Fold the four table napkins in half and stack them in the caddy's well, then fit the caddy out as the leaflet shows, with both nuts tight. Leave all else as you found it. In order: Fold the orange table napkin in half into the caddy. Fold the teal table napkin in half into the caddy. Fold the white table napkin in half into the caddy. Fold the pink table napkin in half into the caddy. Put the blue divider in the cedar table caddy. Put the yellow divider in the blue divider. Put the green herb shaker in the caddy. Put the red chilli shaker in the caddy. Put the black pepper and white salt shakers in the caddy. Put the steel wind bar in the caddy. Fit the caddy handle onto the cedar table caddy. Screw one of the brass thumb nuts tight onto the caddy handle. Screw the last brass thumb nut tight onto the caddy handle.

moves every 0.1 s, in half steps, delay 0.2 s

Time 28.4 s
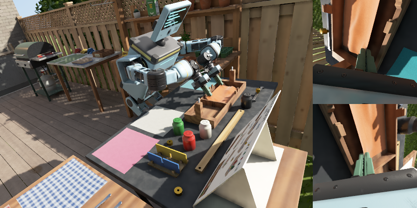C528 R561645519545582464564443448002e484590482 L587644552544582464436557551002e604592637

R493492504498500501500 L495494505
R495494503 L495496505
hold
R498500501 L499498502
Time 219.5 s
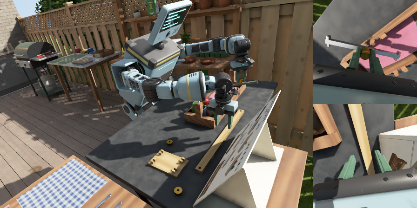C528 R554641431500600500577500437050e480590453 L605629521500600500400500507023e599587598

L465498507500528500500
L462500510500530500500
L461500512500528500500
L462500510500528500500
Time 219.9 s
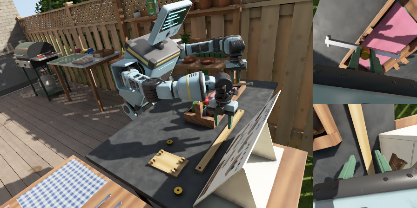C528 R554641431500600500577500437050e480590453 L597629523501600499404501528023e599588600

L462498510501528502500
L462498510501528502500e502494509
L464500511500526500500
L466500509500524500500
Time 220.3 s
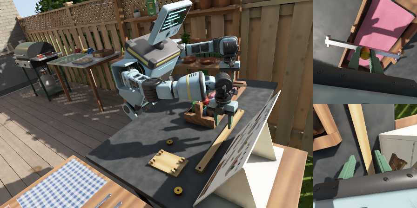C528 R554641431500600500577500437050e480590453 L589629526500600500412500548023e600588602

L471502509500522500500
L479504507500516500500
L486504505500508500500
L494504500
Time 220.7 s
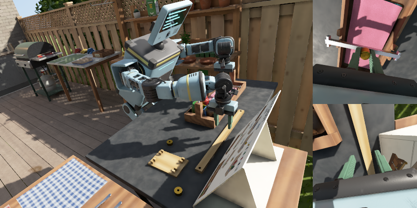C528 R554641431500600500577500437050e480590453 L583630528500600500421501561023e600589602

L498502499500502500500
hold
hold
hold
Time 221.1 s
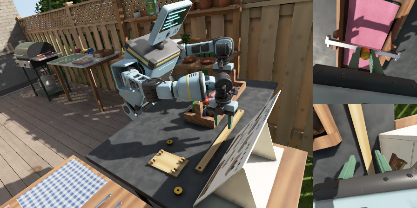C528 R554641431500600500577500437050e480591453 L583631528500600500422500563023e600589602

L502500501
L501502502
L501506502
L500506500
L500508500
L500508500
